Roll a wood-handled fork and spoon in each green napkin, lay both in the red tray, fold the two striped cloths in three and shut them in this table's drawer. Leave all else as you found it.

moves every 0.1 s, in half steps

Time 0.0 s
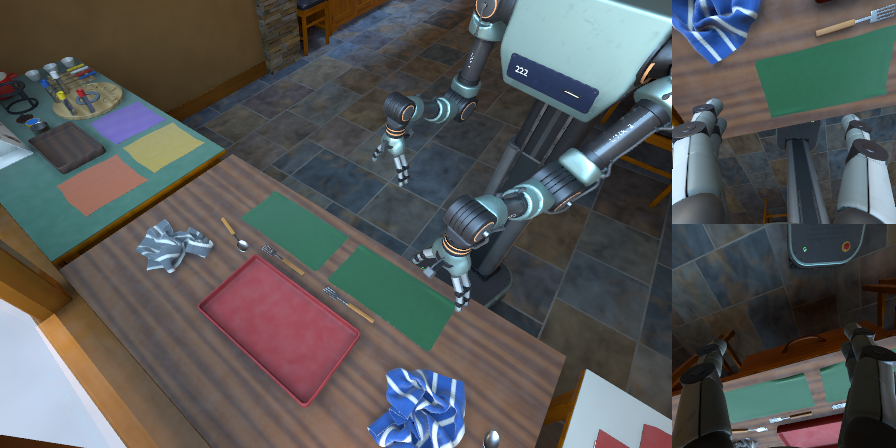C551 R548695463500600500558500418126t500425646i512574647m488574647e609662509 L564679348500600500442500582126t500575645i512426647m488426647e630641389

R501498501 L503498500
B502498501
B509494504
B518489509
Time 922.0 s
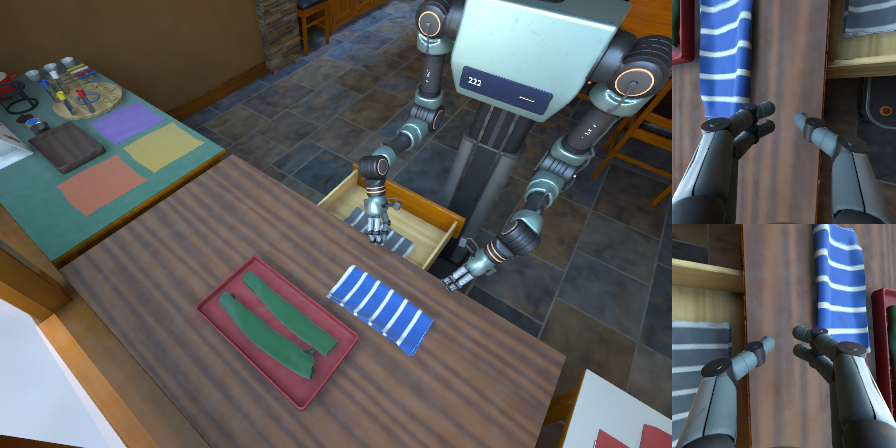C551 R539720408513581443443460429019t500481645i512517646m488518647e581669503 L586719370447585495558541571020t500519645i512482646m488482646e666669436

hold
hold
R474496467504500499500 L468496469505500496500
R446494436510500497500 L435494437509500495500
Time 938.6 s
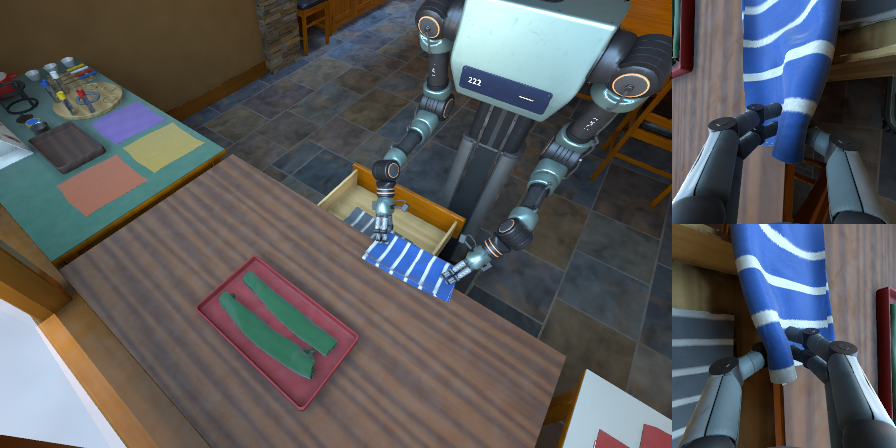C551 R544733417501574433449443436000t500492643i512509645m488509645e592666515 L590732380435575484551558564000t500507642i512490645m488491644e674665449

R503496500t500508497i500493498m500494498 L500496503t500493497i500506498m500506498
R503496500t500509496i500492497m500493497 L500496503t500493497i500507498m500507498
Rt500510496m500492497 Lt500492497i500508498m500507498
Rt500511495i500491496m500491497 Lt500491496i500509497m500508497
Rt500512494i500490495m500491496 Lt500489495i500509496m500509497
Rt500513494i500489495m500490496 Lt500488494i500510495m500510496
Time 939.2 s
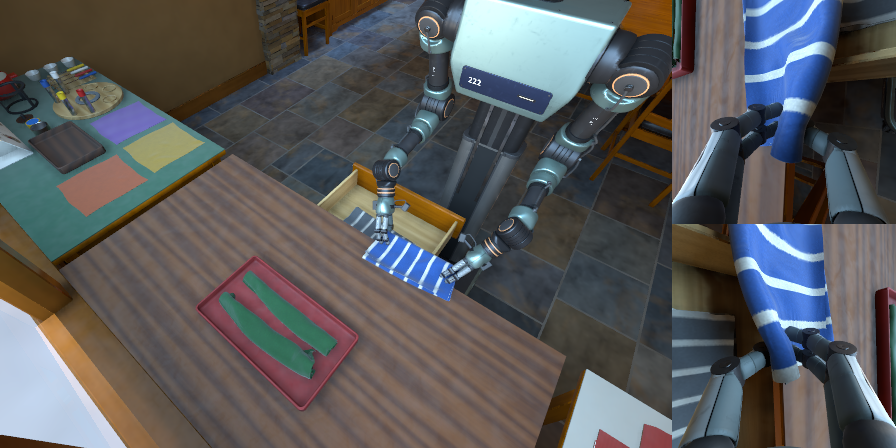C551 R545732417501574433449443436000t500493643i512509645m488509645e592665515 L589732381435575484551558564000t500506643i512491645m488492645e674665450

Rt500514493i500488495m500489495 L501498502
R501498502 Lt500487494i500511496m500510496
Rt500515492i500487494m500488495 Li500511495m500511495
Rt500516492i500486494m500487495 Lt500487493i500512495
Lt500486493m500512495
Rm500487494 Li500513495
Ri500486494 Lt500485492i500513494
Li500514494m500513494
R502492503 L501494502
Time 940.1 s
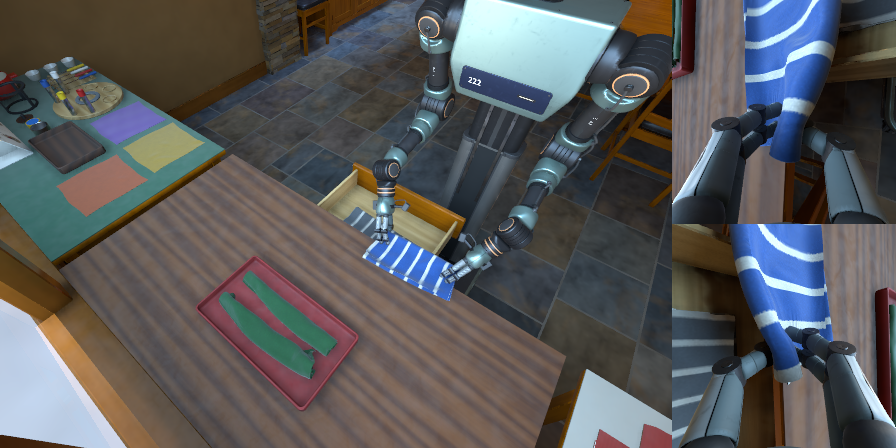C551 R545732417501574433449443436000t500494643i512509646m488508645e592665515 L589732381435575484551558564000t500506643i512492646m488493645e674665450

R505486506499500498500 L504488505501500502500
R508484507 L505484506
R506486508 L505486506
R506484508497500500500 L504486505
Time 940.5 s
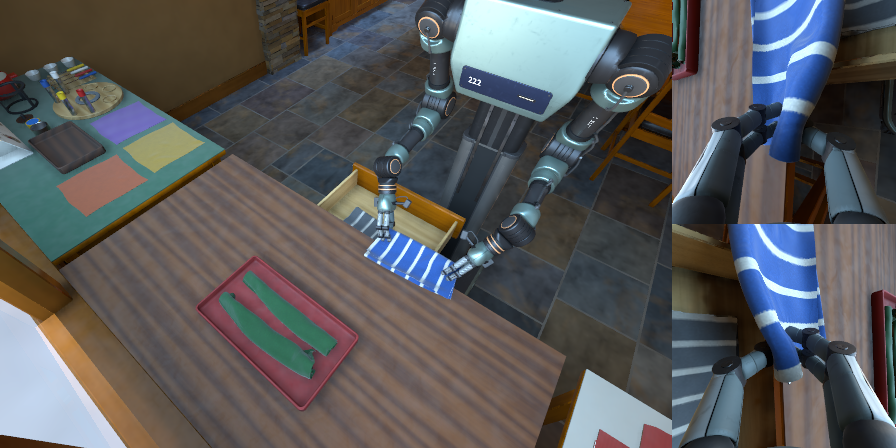C551 R546730418501574433449443436000t500494643i512508646m488508645e593665516 L590729382435574485551558564000t500506643i512492646m488493645e675665451

R506486508 L505486506501502502500
R506486508 L505484506
R507486509 L507486505
R507486509 L505486506502500499500
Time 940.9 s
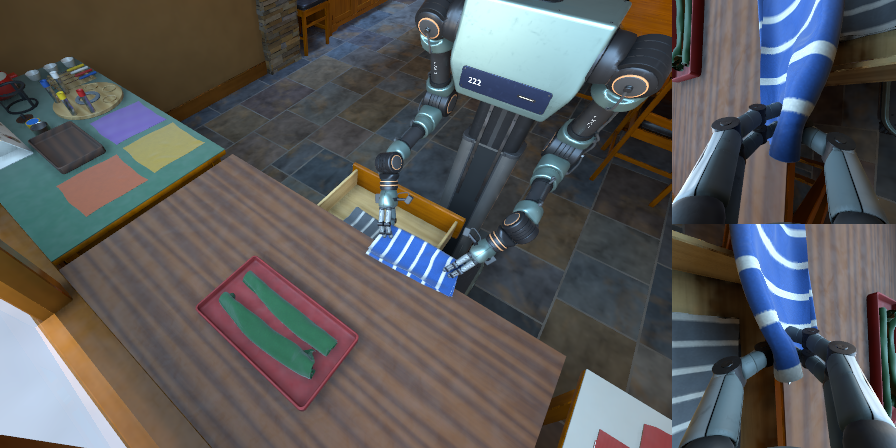C551 R547727419501573432449442436000t500494643i512508646m488508645e595664518 L591727383434574486551557564000t500506643i512492646m488493645e676664452

R506486508500500497500 L505486506
R506486508 L505486506503500500500
R506486508500498497500 L505486506
R507486509 L506486508t500485492m500513494
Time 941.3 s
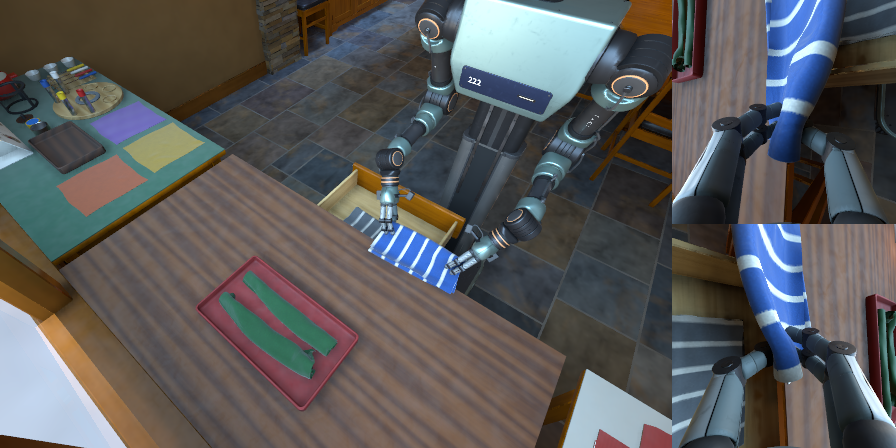C551 R548724421503574432448443436000t500494643i512508646m488508645e596663520 L592724384435574487551556565000t500506643i512492645m488493645e677663454

R507486509502500499500 L506486508502500499500
R507486509502500499500 L506486508
R507488509 L506488508503502500500
R507490509500498497500 L506488508503502500500
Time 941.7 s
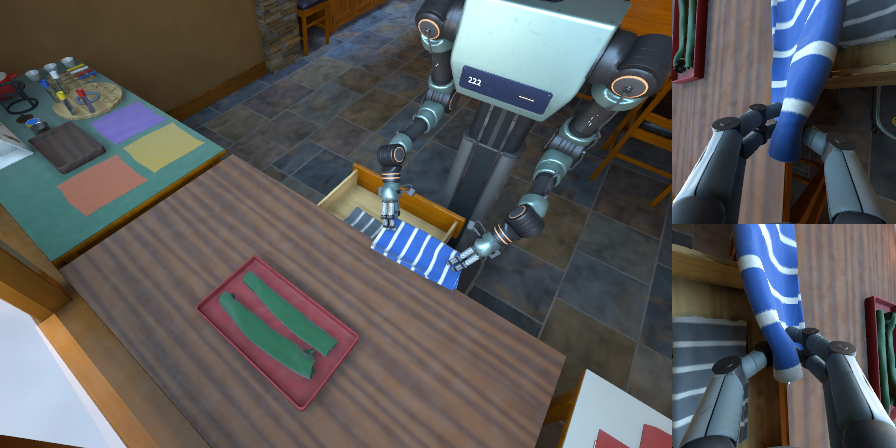C551 R550721423504574433448444435000t500494643i512508646m488508645e597662521 L593721386435575488552555565000t500506643i512492645m488493645e678663455

R509490511 L508490507
R509490511502500499500 L507492509502500499500
R510492513 L507492509
R510494513 L507492509
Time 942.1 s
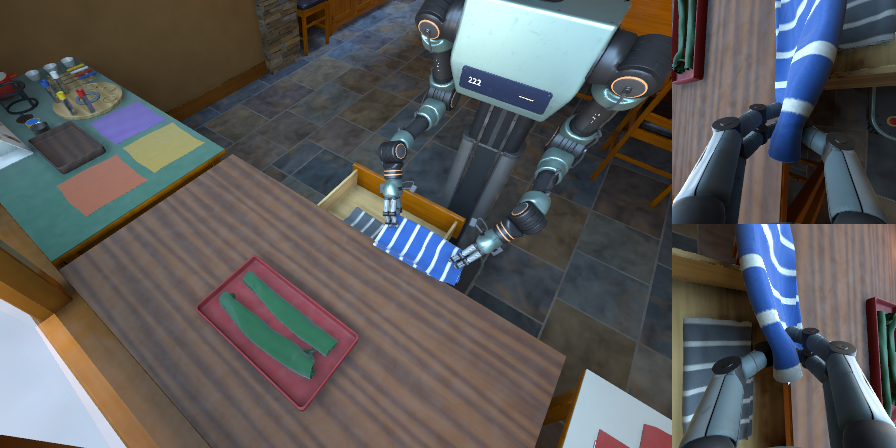C551 R552720425505575434447446435000t500494643i512508646m488508645e599661523 L595720387435575489552554566000t500506643i512492645m488493645e679662456

R511494514 L507494509
R511494514 L509494511
R511496514 L509496511
R507496509 L506496508
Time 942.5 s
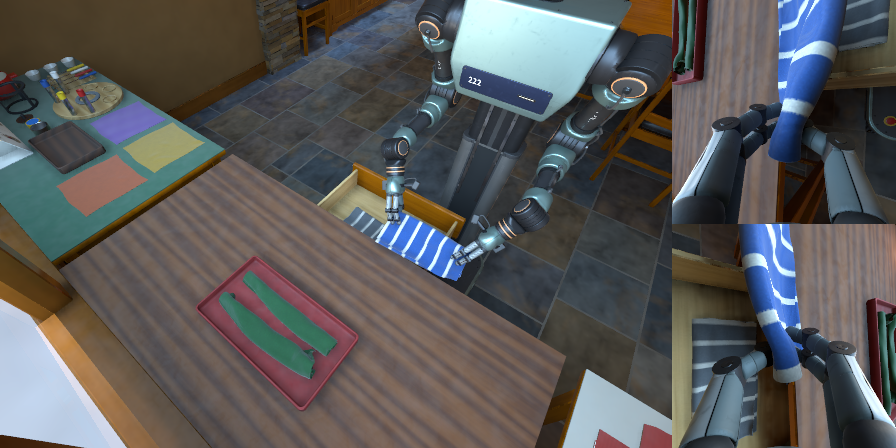C551 R554719428505575434448445435000t500494643i512508646m488508645e601659526 L596719389435575489552554566000t500506643i512492645m488493645e680661459

L502498503
hold
hold
hold
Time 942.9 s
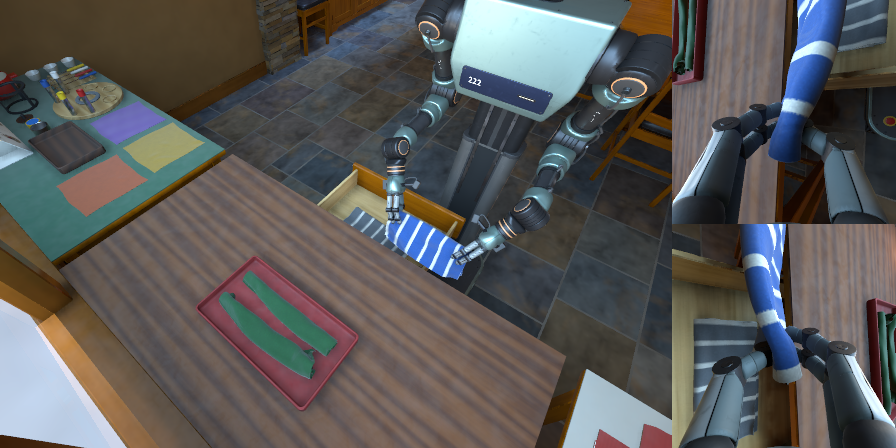C551 R554719428505575434448445435000t500494643i512508646m488508645e602659526 L596719390435575489552554566000t500506643i512492645m488493645e681661459

hold
hold
hold
hold
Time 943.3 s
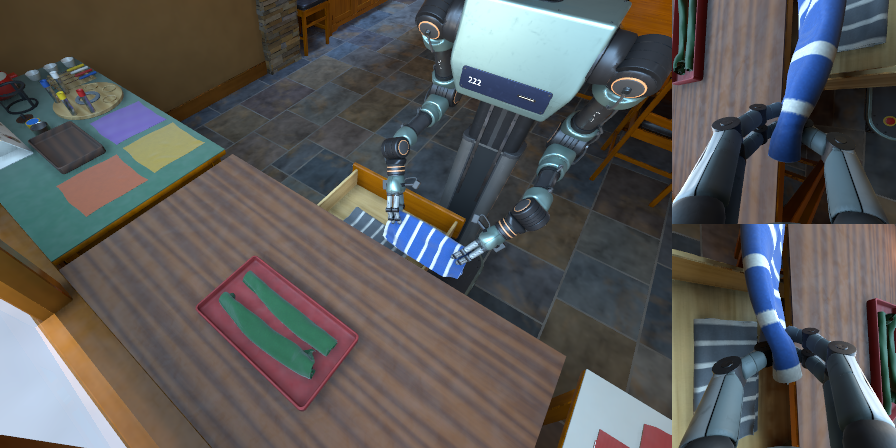C551 R554719428505575434448445435000t500494643i512508646m488508645e602659526 L596719390435575489552554566000t500506643i512492645m488493645e681661459

B500496500
B499486500
B499471500
B498457500
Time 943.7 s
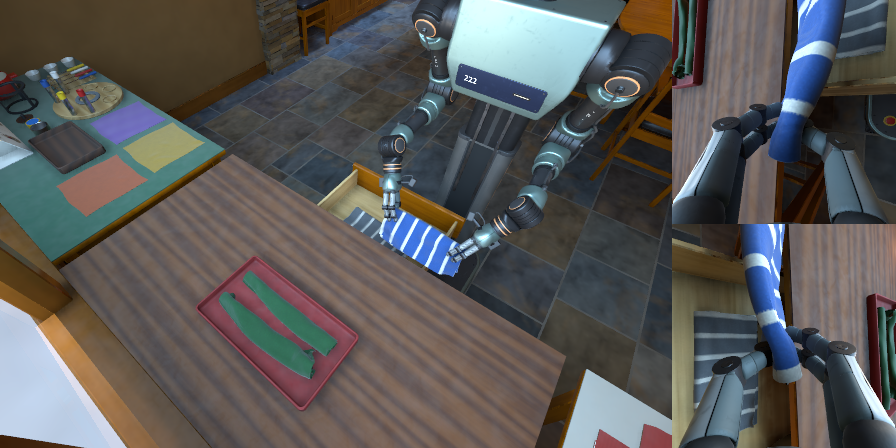C551 R549719432504575434448445434000t500494643i512508646m488508645e597659530 L592719394435575489552554566000t500506643i512492645m488493645e677661462

B498446500
B498438500
B498437500
B497439500
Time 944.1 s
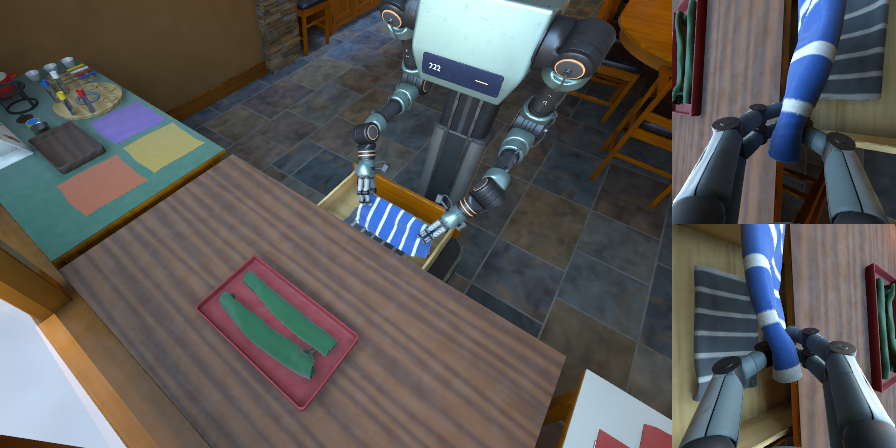C551 R529719450505575434447445435000t500494643i512508646m488508645e579659545 L571719411435575489552554566000t500506643i512492645m488493645e658661478

B497443500
B498452500
B499465499
B499479499
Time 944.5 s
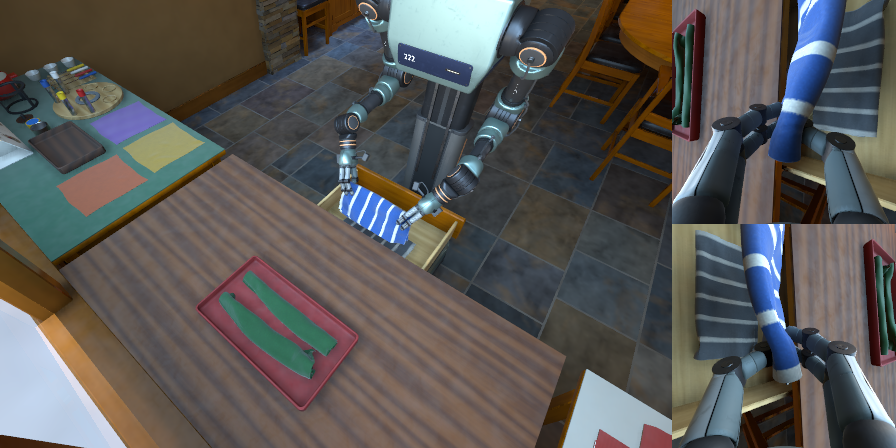C551 R515719462505574433447445435000t500494643i512508646m488508645e564659559 L557719424435576489552554566000t500506643i512492645m488493645e643661491

hold
hold
hold
hold
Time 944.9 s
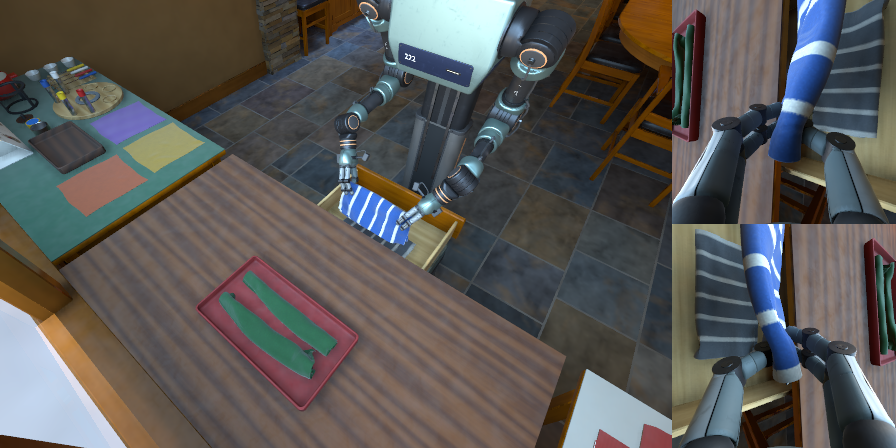C551 R516719461505575434448445435000t500494643i512508646m488508645e563659560 L558719423435575489552554566000t500506643i512492645m488493645e642661492

hold
hold
hold
hold
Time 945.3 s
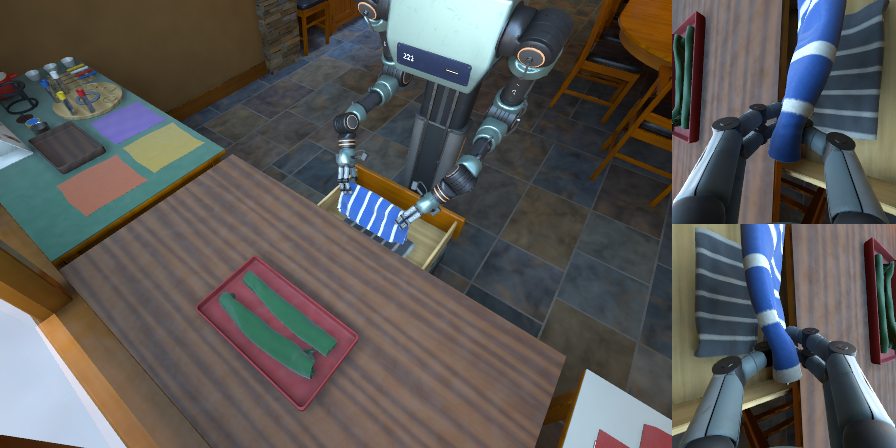C551 R515719462505575434447445435000t500494643i512508646m488508645e563659560 L557719424435575489552554566000t500506643i512492645m488493645e642661493

hold
hold
hold
hold
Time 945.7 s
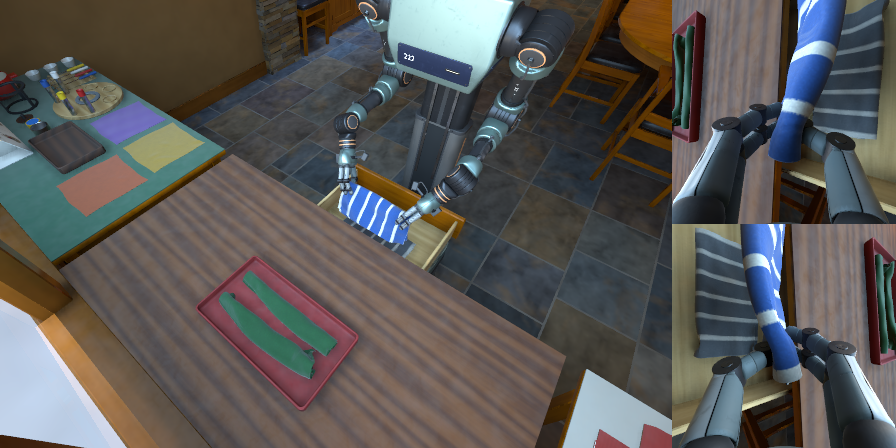C551 R515719462505575434447445435000t500494643i512508646m488508645e563659560 L557719423435575489552554566000t500506643i512492645m488493645e642661493

R500510500498500501500 L500512500498500501500
R500520500497500502500 L500524500497500502500
R500526500497500502500 L502530499497500502500
R500526500497500502500 L502530499495500504500
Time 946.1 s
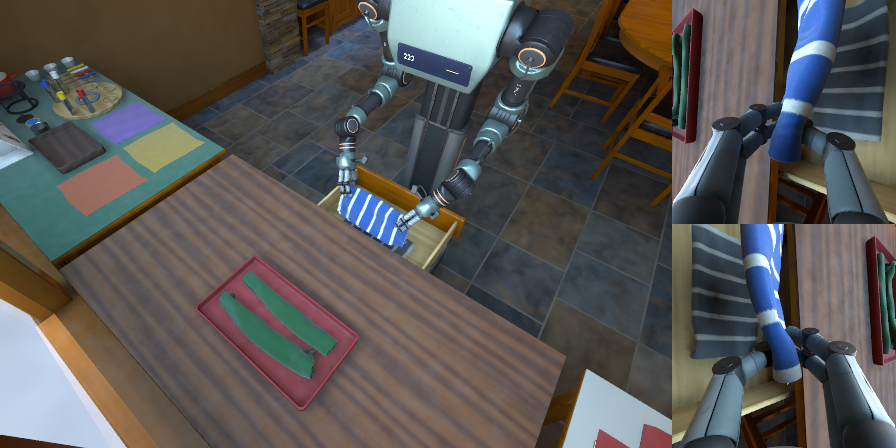C551 R515723462504574432448444436000t500494643i512508646m488508645e562659560 L557724423434574488551556565000t500506643i512492645m488493645e642661492

R500526500495500504500 L500530500495500504500
R500524500495500504500 L501528502495500504500
R500524500497500502500 L501528502
R500522500497500502500 L501528502497500502500
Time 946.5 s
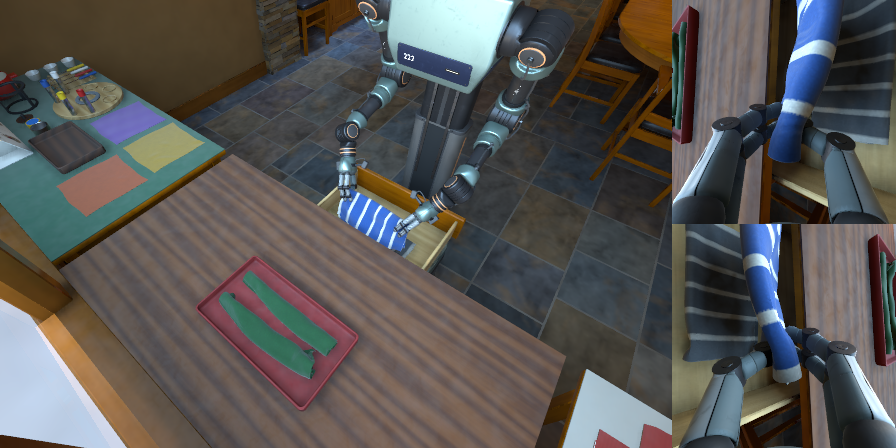C551 R515728462502572430449441437000t500494643i512508646m488508645e561660560 L557730423432572486550559563000t500506643i512492645m488493645e643661491

R500524500497500502500 L500528500495500504500
R500522500495500504500 L500528500
R500522500 L500528500497500502500
R500522500497500502500 L502528499
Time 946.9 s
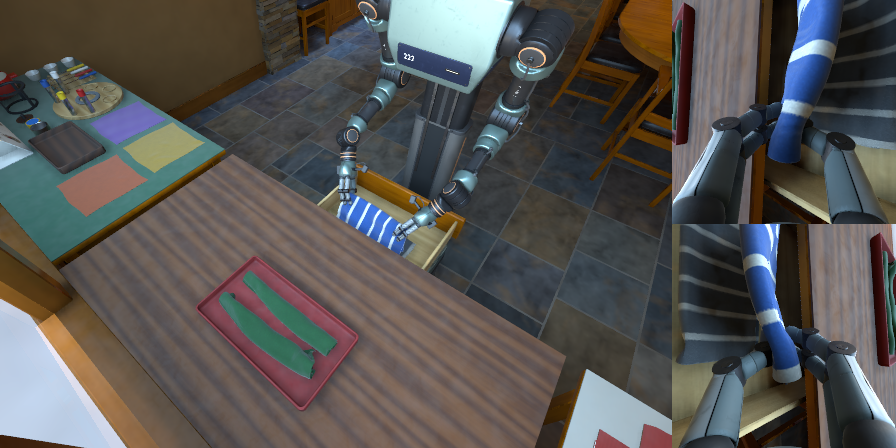C551 R515733462501570429451438439000t500494643i512508646m488508645e560660560 L557736423431570484549562562000t500506643i512492645m488493645e642662489

R500522500 L501528502497500502500
R501520502500500503500 L501528502
R501520502498500501500 L501528502
R501520502497500502500 L500528500498500501500
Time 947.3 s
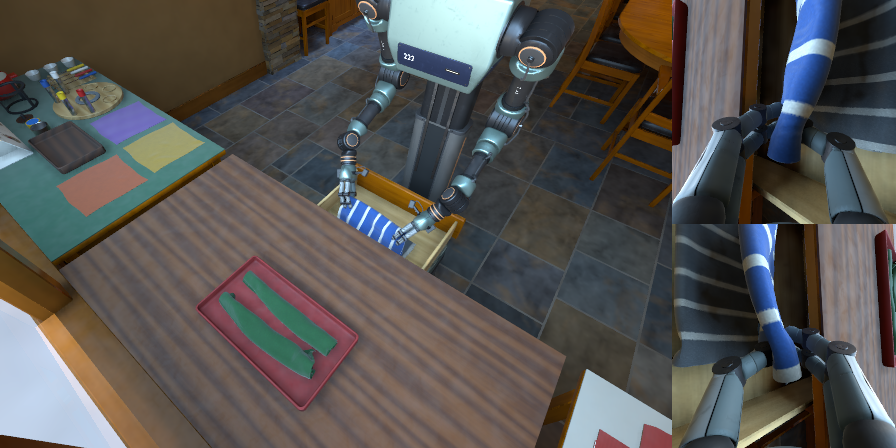C551 R515738462500569428451437440000t500494643i512508646m488508645e559661559 L557742423430569483548563561000t500506643i512492645m488493645e642663487

R500520500 L501526502497500502500
R500518500497500502500 L501524502
R500518500 L503522500497500500500
R501518502498500501500 L503520500497498500500
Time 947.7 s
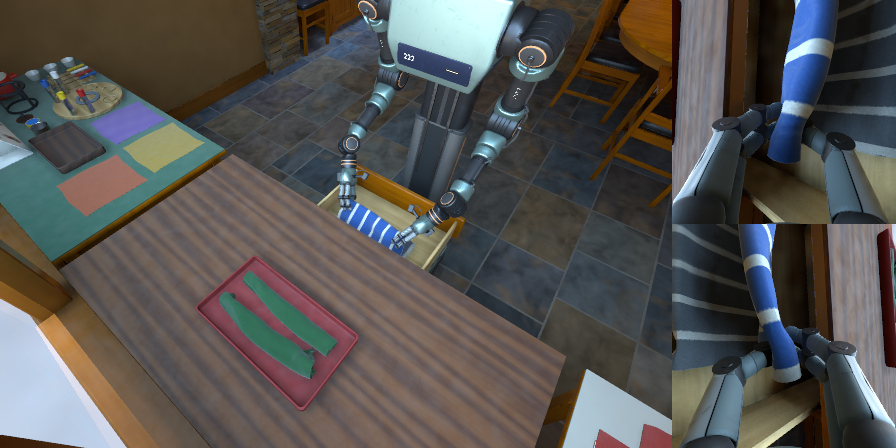C551 R515742462499568426452435441000t500494643i512508646m488508645e558662558 L558747423429569482548565559000t500506643i512492645m488493645e641664486

R501516502498500501500 L502518503498498501500
R502514503 L501516504498500501500
R504512505498500501500 L502514503498500501500
R505512506 L502512503498500501500
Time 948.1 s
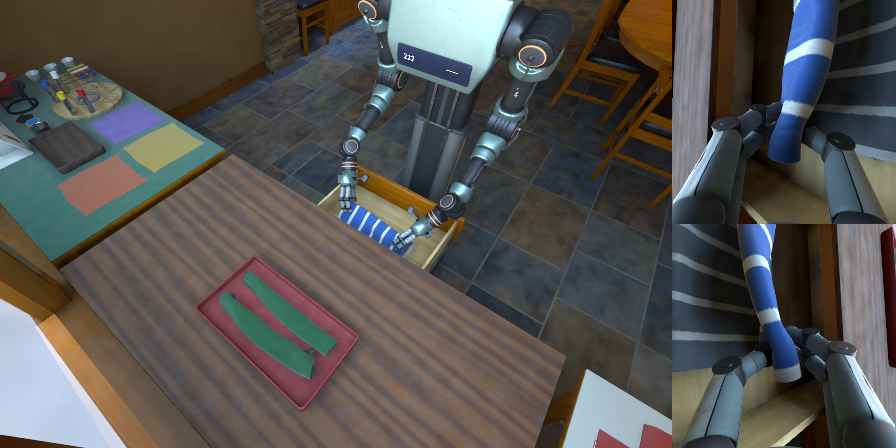C551 R515745462499567426453434441000t500494643i512508646m488508645e557662557 L558751424429568481547566559000t500506643i512492645m488493645e640664485

R505512506498500501500 L504510505498500501500
R505512506 L504508505
R506512508498500501500 L505510506498500501500
R506512508 L505510506
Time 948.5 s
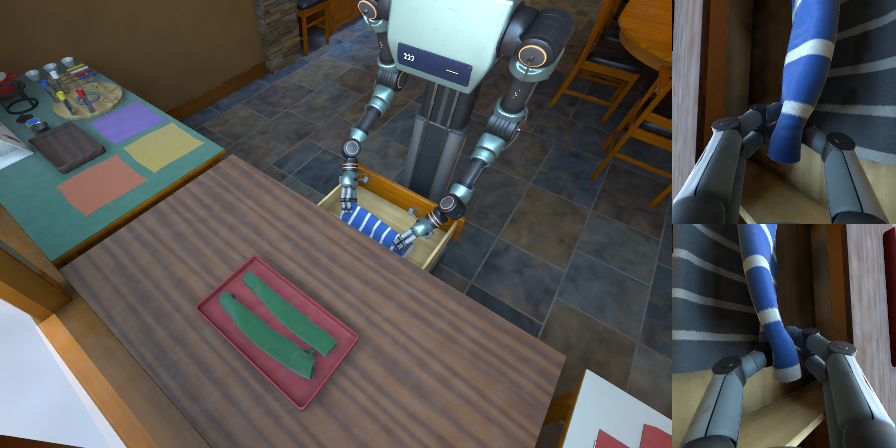C551 R516747463498566425453433442000t500494643i512508646m488508645e557662557 L559753425428567480546567558000t500506643i512492645m488493645e640664484

R506512508 L504508505
R506510508 L504506505
R506510508498500501500 L505506506498500501500
R507512509 L505506506
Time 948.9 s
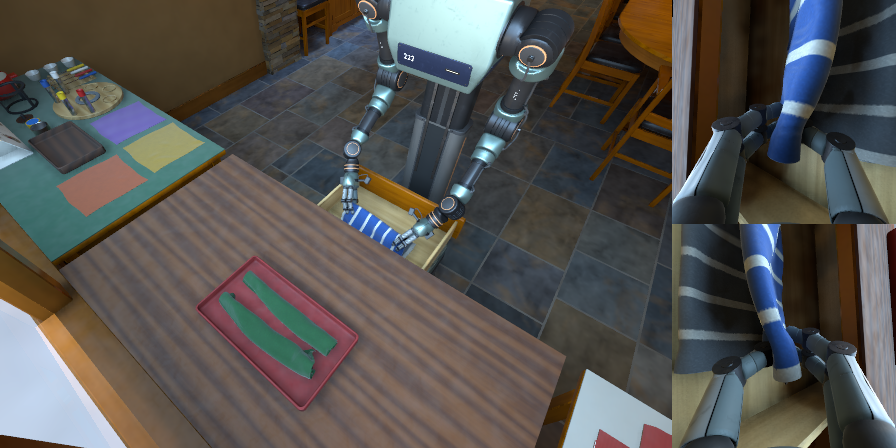C551 R518750465498566425454432443000t500494643i512508646m488508645e557662558 L560755426428566479546568558000t500506643i512492645m488493645e640664484

R507512509 L506506508
R507510509 L505506506
R507510509 L506506508
R507510509498500501500 L505506506498500501500
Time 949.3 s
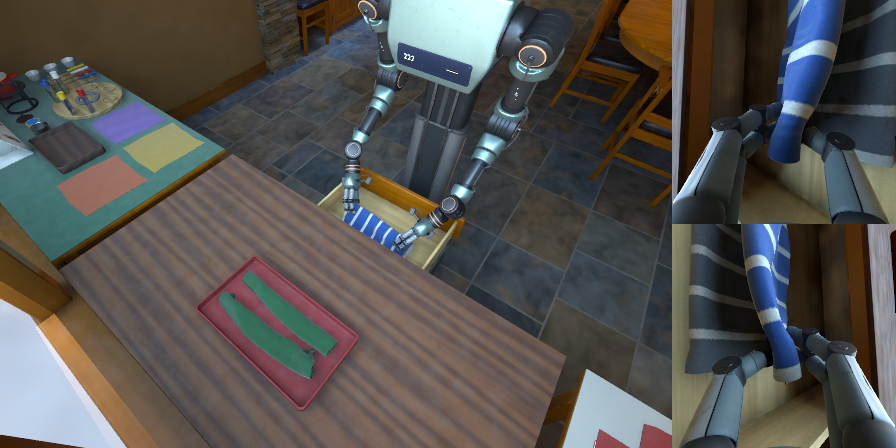C551 R519753467498565424454432443000t500494643i512508646m488508645e557662558 L561756427428566479546568558000t500506643i512492645m488493645e641664484

R507512509 L505506506
R507512509 L505506506
R506512508 L505506506
R507512509498500501500 L505508506498500501500
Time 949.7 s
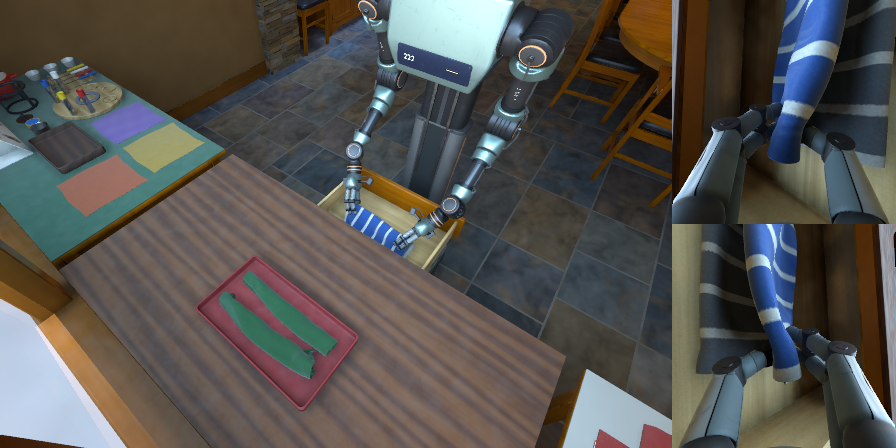C551 R521755469498565424454432443000t500494643i512508646m488508645e557662558 L562757429428566479545568557000t500506643i512492645m488493645e641664485

R507512509 L505508506
R509512511 L505506506
R507512509 L507506505
R507510509 L507506505
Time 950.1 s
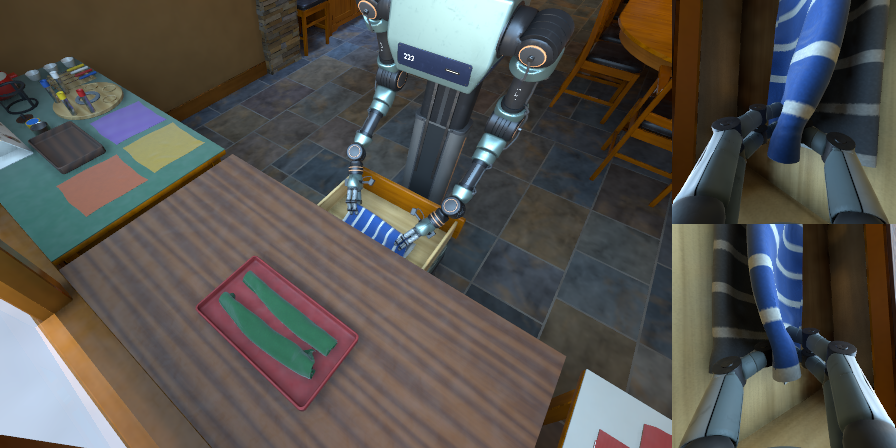C551 R522758471497565424455431444000t500494643i512508646m488508645e557662558 L563759430427565479545569557000t500506643i512492645m488493645e641664484

R505506506
R502502503498500501500 L501500502
hold
hold
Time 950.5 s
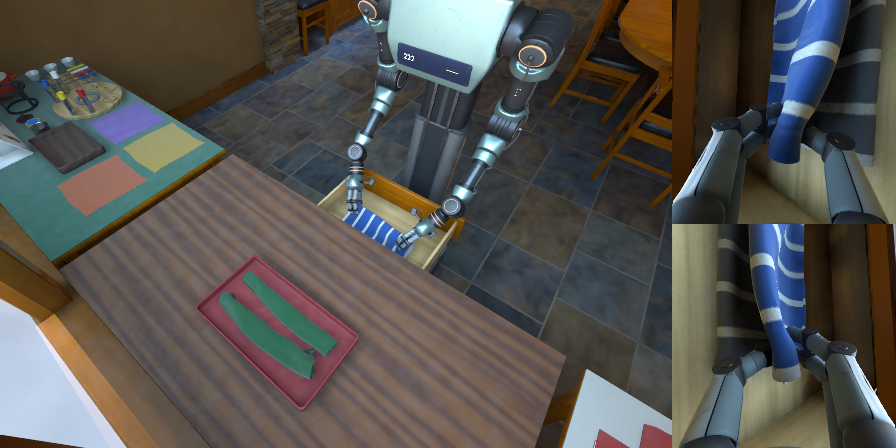C551 R523759471497564423455430444000t500494643i512508646m488508645e557662558 L563759430427565479545569557000t500506643i512492645m488493645e641664484

R499498498 L499498498498500501500
R498498497t500510495i500490496m500492497 L499496498t500490495i500509496m500508496
R498498497t500500499i500498499m500499499 L498496497t500501500i500501500m500500499
R499498498t500492502i500505501m500506501 L499496498t500509502i500494501m500494501
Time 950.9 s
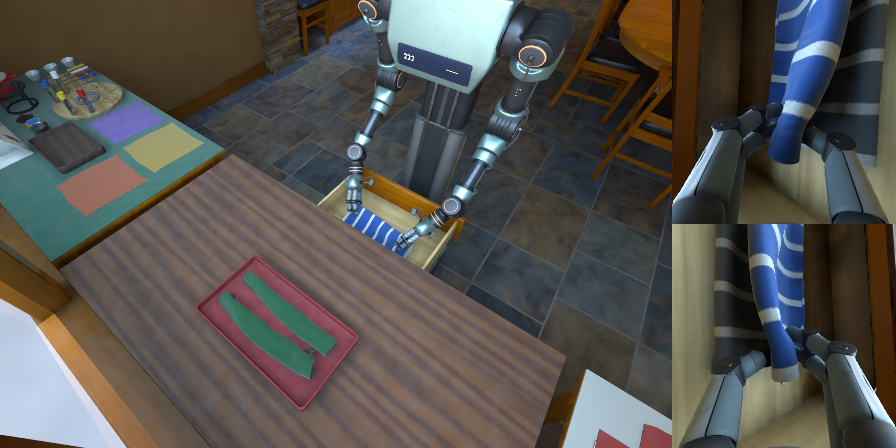C551 R522759471497564423455430444000t500493643i512509646m488508645e557662558 L563759430427565478545570556000t500507643i512492646m488492645e641664484

R499496498t500489502i500508501m500509501 L499496498t500512502i500491501m500491501
Rt500489502 L499494498t500510502i500493501m500492502
R500496500t500491501i500508500m500507501 Lt500508501i500492500m500492501
R500496500t500496500i500504500 L498494501i500496500
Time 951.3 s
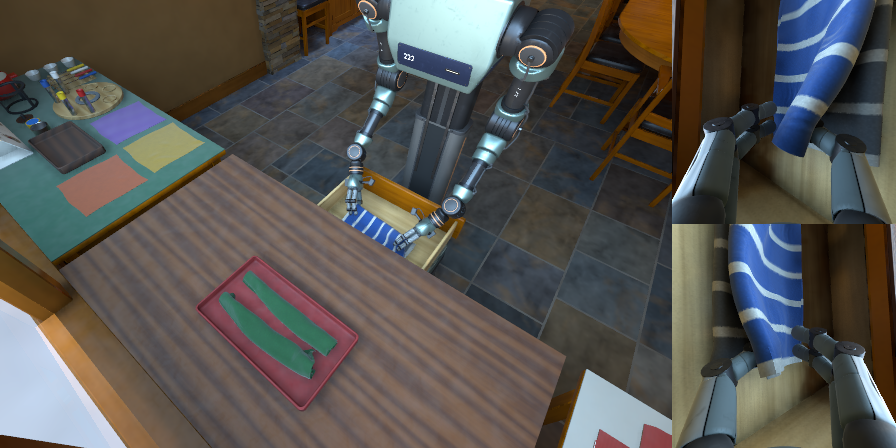C551 R522758471497564423455430444018t500481646i512516647m488517646e557662558 L562758429427565478545570556017t500518645i512484647m488484647e641664485

R500496500t500495500i500506500m500505500 L501494502t500505500i500494500m500494500
R501496502502498499500m500504500 L501494502
R501494502t500495500i500506500m500506500 L503494500t500506500i500494500m500494500
R501494504m500504500 L503494500t500504500i500496500m500496500
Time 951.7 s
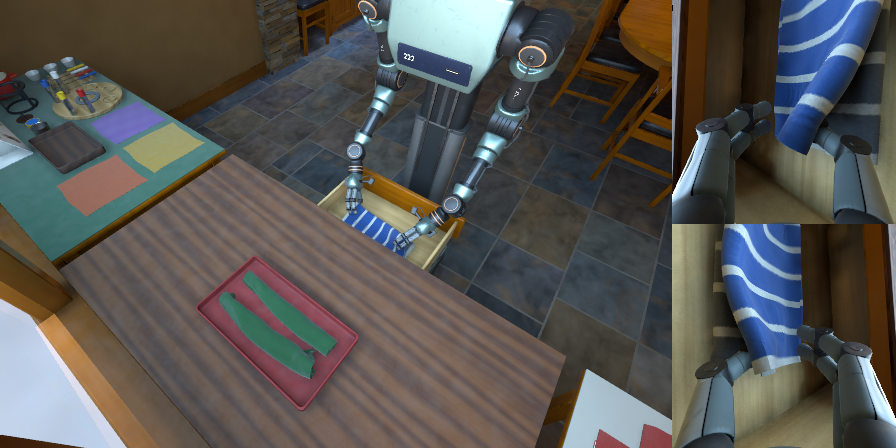C551 R522757471498565424455431443030t500476646i512523647m488523647e557662558 L563757430427565478545570556030t500524646i512477647m488477647e642663485

R499494506t500494500i500506500m500506500 L506494501502502499500t500506500i500494500m500494500
R501494507502502499500t500496500i500504500m500504500 L507494502t500503500i500496500m500496500
R502494506t500494500i500506500m500506500 L508494501502500499500t500506500i500494500m500494500
R503494507502500499500t500497500i500504500m500504500 L510496503t500503500i500496500m500497500
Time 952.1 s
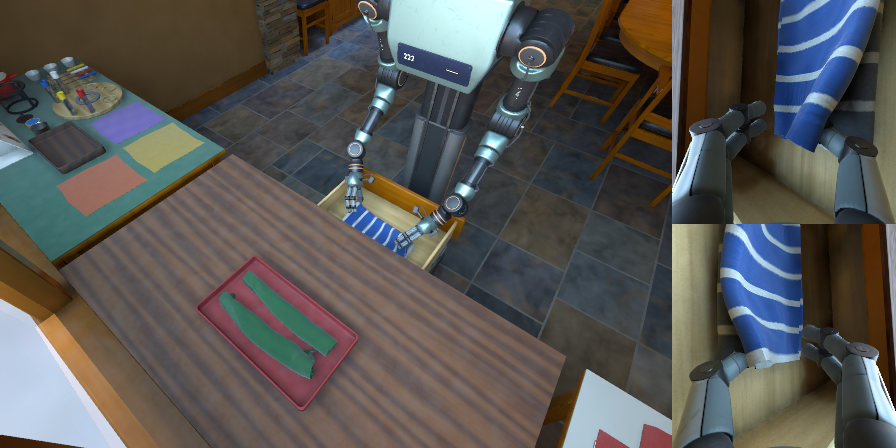C551 R522756472498565424454432443042t500470646i512529647m488528647e558661560 L564756430427565479546569557041t500530646i512472647m488471647e643663486

R503494510502500499500t500496500i500504500m500504500 L513496507502500499500t500504500i500496500m500496500
R504496515503500498500t500497500i500503500m500503500 L520496515505500496500t500503500i500497500m500497500
R508498519505500496500 L527498522505500496500
R510498522505500496500t500498500i500502500m500502500 L534498527505500496500t500502500i500498500m500498500
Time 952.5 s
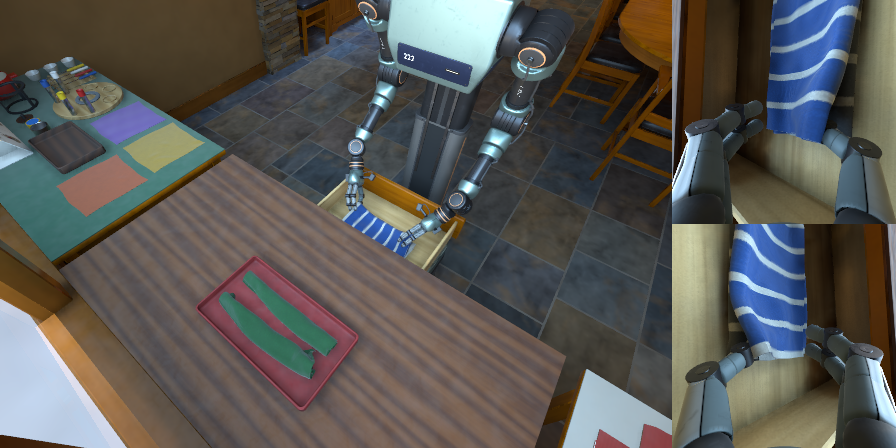C551 R524756475499567426453434441048t500467646i512532647m488532647e559660562 L569756433429568481547566558048t500533646i512468647m488468647e646661488

R512498524505500496500m500502500 L538498531506500498500
R512498524505500496500t500498500i500502500m500502500 L535498531506500498500t500502500i500498500m500498500
R511498520505500496500 L530498527505500496500
R507496515505500496500t500499500i500501500 L521496519505500496500t500501500i500499500m500499500
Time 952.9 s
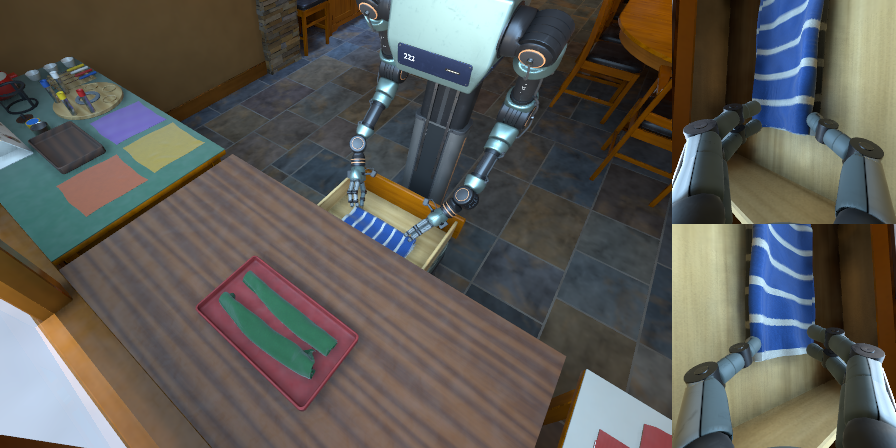C551 R526755480501570428451438439051t500465645i512533647m488533647e560658565 L576755439430570483548563561051t500535646i512467647m488467647e651658492

R506488511505500496500 L513488513505500496500
R504478505505500496500t500501500i500499500m500499500 L507478505505500496500t500499500
R502464503505500496500 L504464502
R501452504 L502452503503500498500t500496500i500504500m500504500
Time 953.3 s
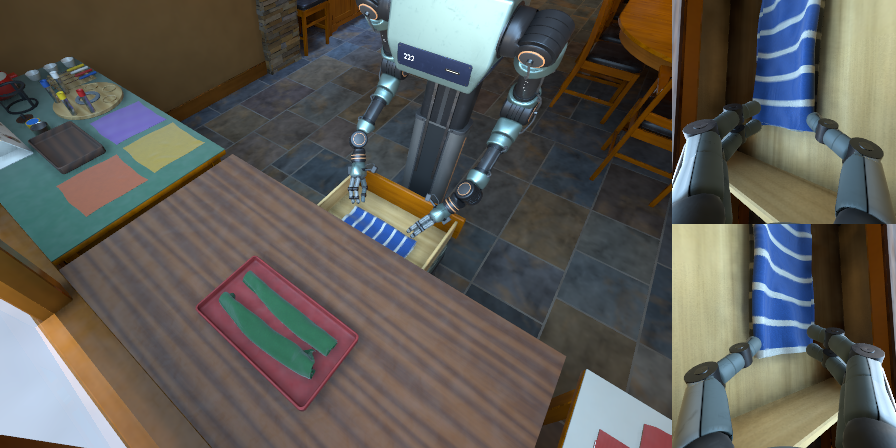C551 R527750481503572431450441437050t500466646i512533647m488533647e562656568 L577750440432572485550560563051t500534646i512467647m488467647e654656495

R495438504504500499500 L505442506t500495500i500505500m500505500
R488426504506502501500 L506434508500498497500t500495500i500505500m500505500
R478410507508504501500 L510422510t500495500i500505500m500505500
R472404510507504502500 L510416510t500495500i500505500m500505500
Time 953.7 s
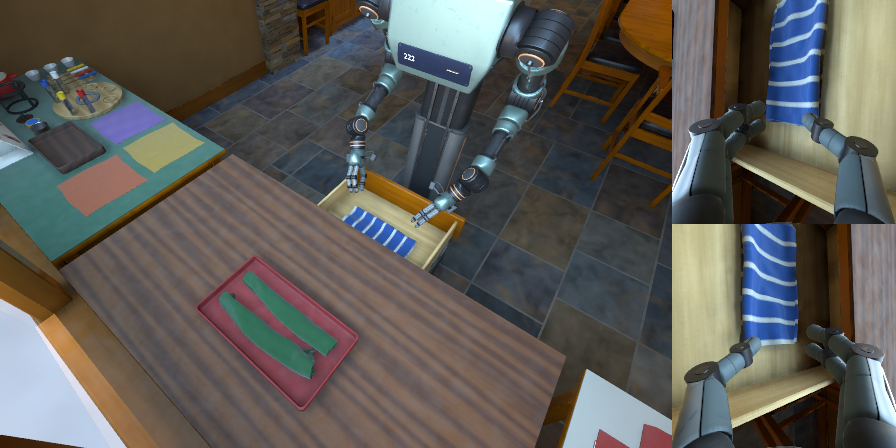C551 R524734483501575434449444435050t500466646i512533647m488533647e565651574 L579736442433573485550559563039t500528646i512472647m488472647e658650501

R479434506504504502500 L507444505t500495500i500505500m500505500
R491474502 L501478502t500496499i500503499m500503499
Lt500490497i500507498m500508498
Lt500497499i500502499m500502499
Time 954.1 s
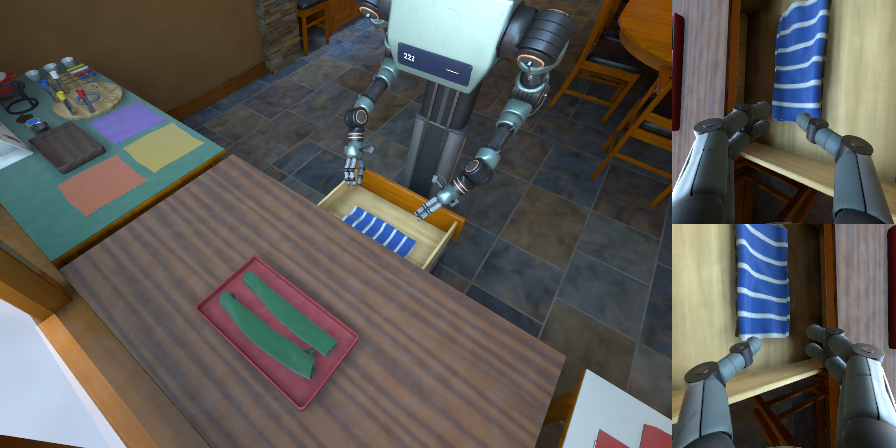C551 R522728484500576435448444435050t500466646i512533647m488533647e566648577 L580731443433573485550559563025t500521644i512478645m488479646e660646504

Lt500494498i500505499m500505499
Lt500504501i500498501m500498501
hold
R499500498 L499500498t500505502
hold
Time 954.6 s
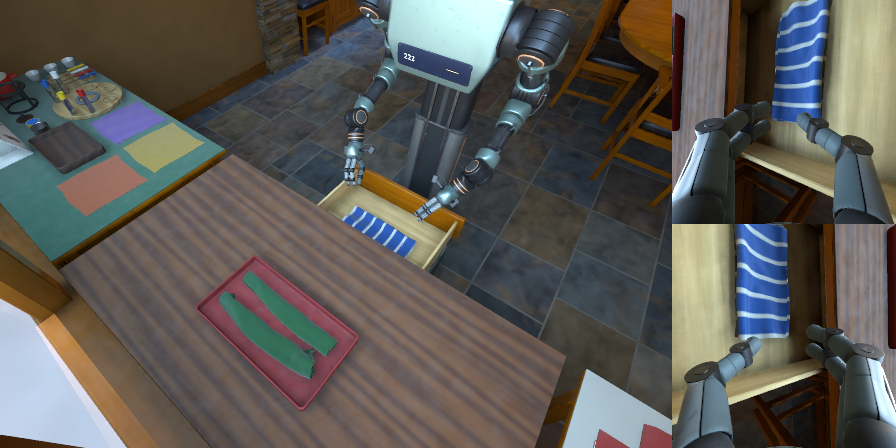C551 R522728483500576435448444435050t500466646i512533647m488533647e566648577 L579731443433573485550559563029t500523645i512477646m488478646e660646504

hold
hold
B496500500
B483500500
B467500501
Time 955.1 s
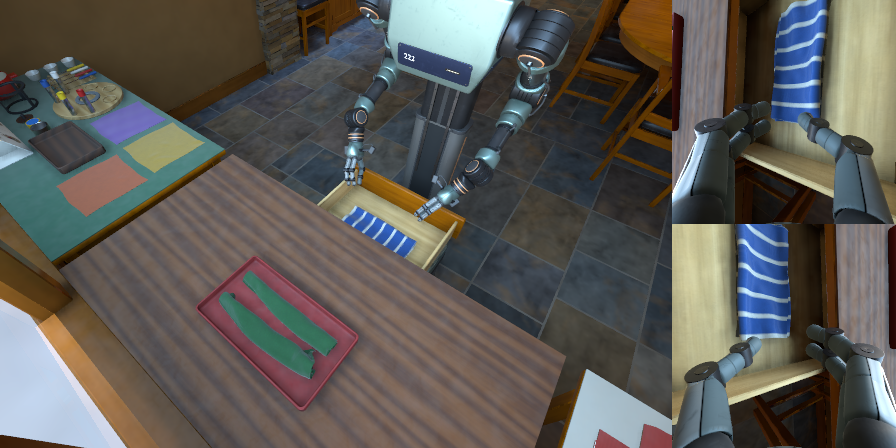C551 R522729484500576435448444435050t500466646i512533647m488533647e567648579 L580731444433573485550558564030t500524646i512477646m488478646e662647506

L505498506497500500500 B457500501
B457500501
B465500501
B483500501
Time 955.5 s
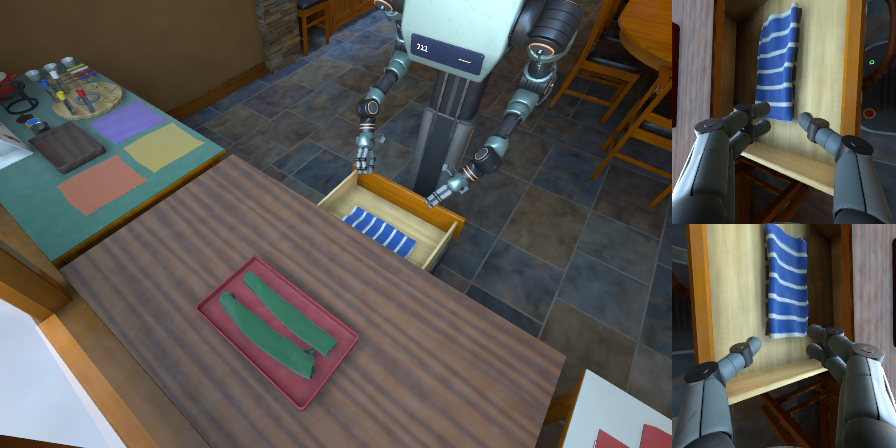C551 R535728500500575434449443435050t500466646i512533647m488533647e577648592 L593731459433573484550560563030t500524646i512477646m488478646e672646520

L491502489
hold
hold
hold
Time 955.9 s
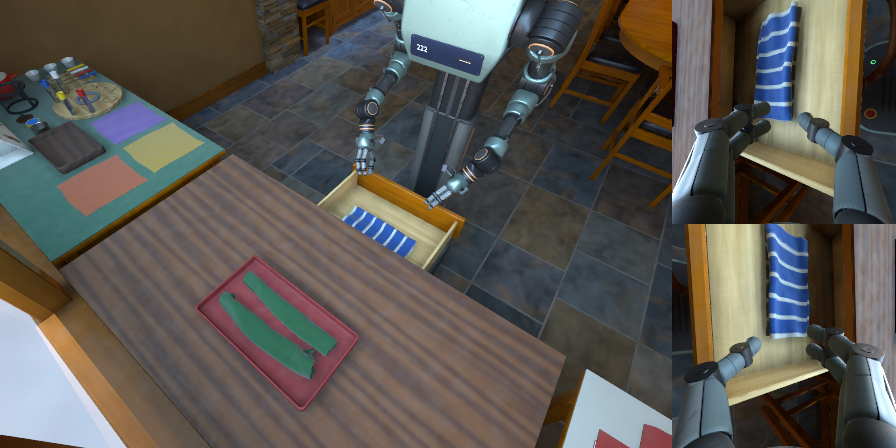C551 R533729498500576435449444435050t500466646i512533647m488533647e577649592 L591731457434573485550559563030t500524646i512477646m488478646e672647520

hold
hold
hold
hold
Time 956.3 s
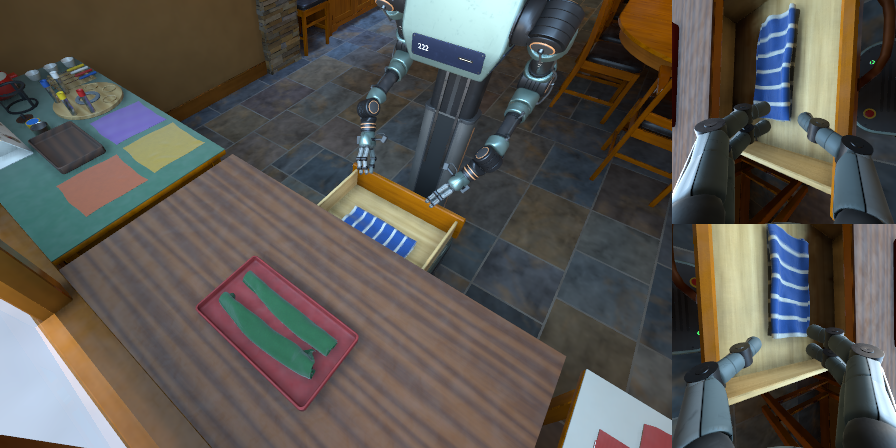C551 R535728499500576435449444435050t500466646i512533647m488533647e578648593 L592731459433573484550559563030t500524646i512477646m488478646e672646520

hold
hold
L524500537494500505500t500495500i500504500m500504500
L546502571487500510500t500491500i500508500m500508500
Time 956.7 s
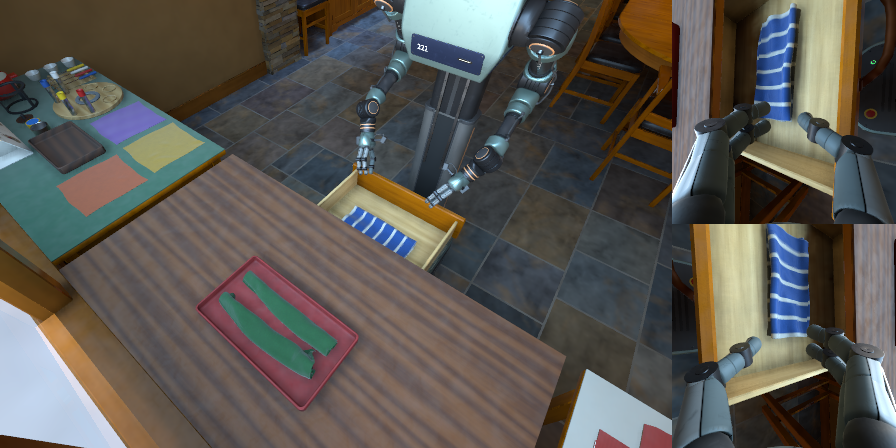C551 R534728499500576435449444435050t500466646i512533647m488533647e578648593 L592731458433573484550560563030t500524646i512477646m488478646e673645522

L555506582486500511500t500497499i500501500m500502500
L547508565486500511500t500498500i500501500m500501500
L541514552489500509500t500495500i500504500m500504500
L536522543491500507500t500496500i500504500
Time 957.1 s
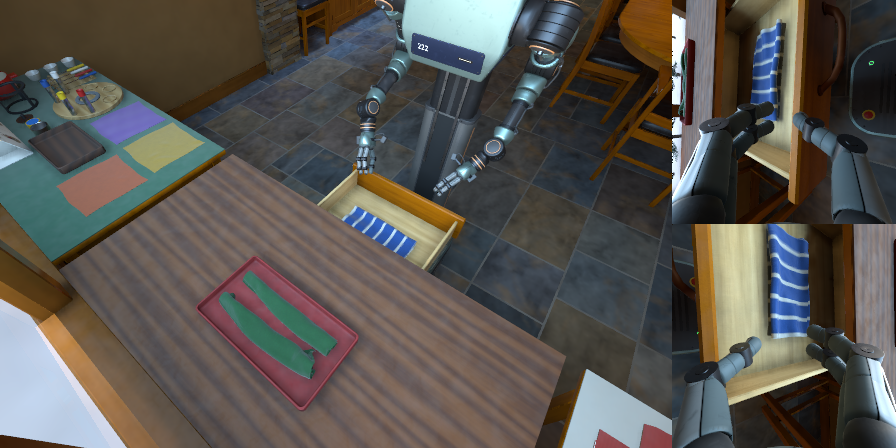C551 R534728499500576435449444435050t500466646i512533647m488533647e578648593 L603733475428565477545570556019t500518645i512482646m488482646e677635529

L526528533492500506500t500495500i500504500
L519534524492500506500t500495500i500504500m500505500
L509536511492500506500i500504500m500505500
L502538503494500505500t500495500i500504500
